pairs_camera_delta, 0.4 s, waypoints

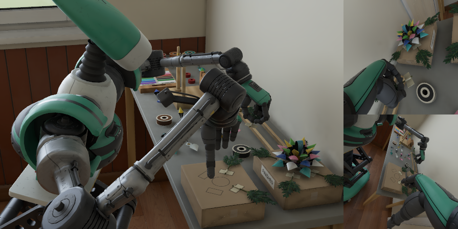R 84 90 1010, 0 91 42, 10 -42 90, 96, tips 15 -12 123, 21 106 124, 4 106 125, -13 107 122, -28 104 102. L 264 29 1536, 0 90 43, -84 -23 48, 0, tips 17 -38 106, 19 -52 108, 7 -44 65, -10 -42 58, -22 -41 52. Base. Camera 774, 0 -91 -42

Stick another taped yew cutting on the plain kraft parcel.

R: position x=+1 y=+1 z=+1 rotation rx=+0.0 ry=+0.0 rz=+0.2 thumb thumb_x=+0 thumb_y=+0 thumb_z=+0 | L: position x=-34 y=+34 z=-95 rotation rx=-0.7 ry=-31.9 rz=-15.1 grip=+1 thumb thumb_x=+1 thumb_y=-3 thumb_z=-2 index index_x=+1 index_y=+4 index_z=-3 middle middle_x=+0 middle_y=+0 middle_z=+0 ring ring_x=+0 ring_y=+1 ring_z=+0 little little_x=+0 little_y=+0 little_z=+0 | base forward=+0 left=+0 turn_left=+0.0
